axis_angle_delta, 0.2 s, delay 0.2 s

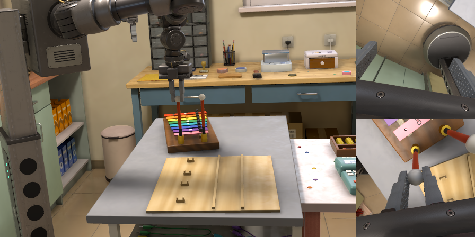R 393 -306 1000, 2 -1 -100, 72 -69 2, 21. L 496 310 1155, 0 0 -100, -34 -94 0, 110. Base. Camera -386 -1871 1413, 43 86 -27, 89 -46 -7

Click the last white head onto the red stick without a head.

right position: 0.1 -0.2 0.4; rotation: -0.03 1.00 -0.02 0.4; gripper: 1.2
left position: 0.2 -0.2 0.1; rotation: 0.79 0.61 -0.03 0.1
base: 0.0 0.0 0.0
